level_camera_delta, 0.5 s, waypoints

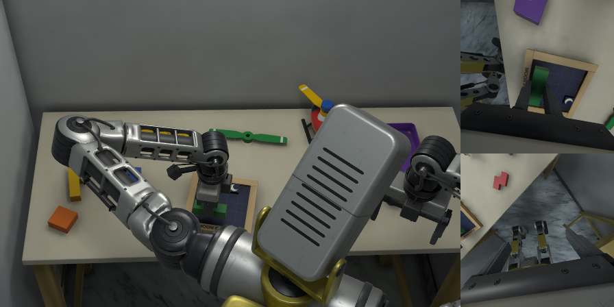R 393 1150 780, 0 100 0, 90 0 -44, 110. L 17 1373 972, -1 100 0, 15 0 99, 24. Base. Camera 1448, 4 77 64, 100 -5 0

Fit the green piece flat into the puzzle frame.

R500500500 L495518496500498500487 B500500500
